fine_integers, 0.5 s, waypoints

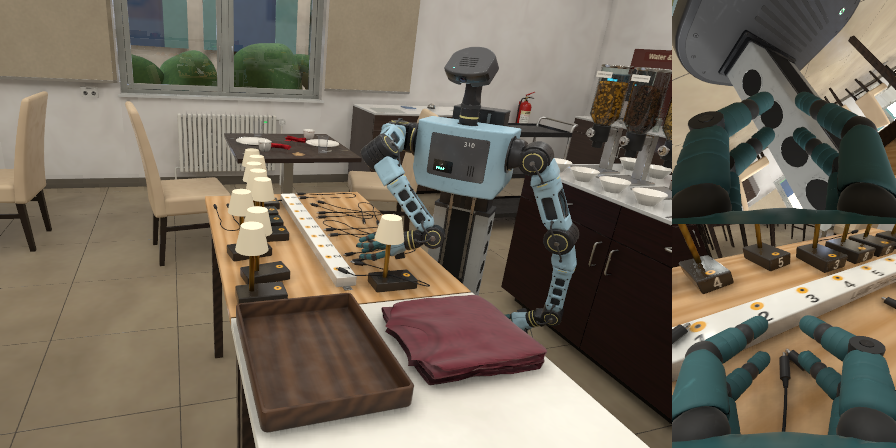R 428 -160 863, 28 -90 -32, -95 -30 0, 26, tips 19 -21 131, 19 21 131, -19 21 131, -19 -21 131. L -26 224 477, -10 -77 -63, 66 -53 53, 17, tips 19 17 131, 19 -17 131, -19 -16 131, -19 17 131. Base. Camera 1684 435 1465, -82 -46 -36, -51 86 7
42832,-16009,86315,17050,-12481,12164,2568,1860,-2096,13133,1857,2092,13140,-1857,2129,13119,-1857,-2128,13101,-2618,22390,47656,21722,7718,-4957,1722,1856,1682,13122,1857,-1661,13112,-1857,-1645,13104,-1857,1672,13108,0,0,0

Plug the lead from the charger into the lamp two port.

43157,-15991,82929,16730,-12736,11922,2572,1861,-2100,13130,1857,2101,13135,-1857,2139,13114,-1857,-2137,13095,-2613,22380,47662,21723,7722,-4962,1763,1856,1638,13068,1857,-1719,13058,-1857,-1676,13113,-1857,1653,13109,12,10,2
